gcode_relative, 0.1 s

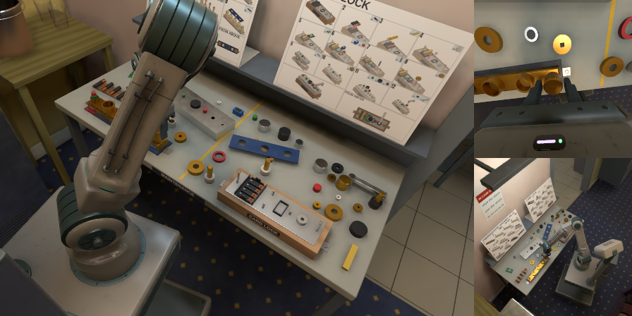R 418 72 67, 0 0 -100, -29 -96 0, 44. Base. Camera -171 -319 745, 65 15 -75, 34 -94 11

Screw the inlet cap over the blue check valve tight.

G91 G1 X0.0 Y0.0 Z0.0 A-0.1 B0.2 C12.6 S43.9
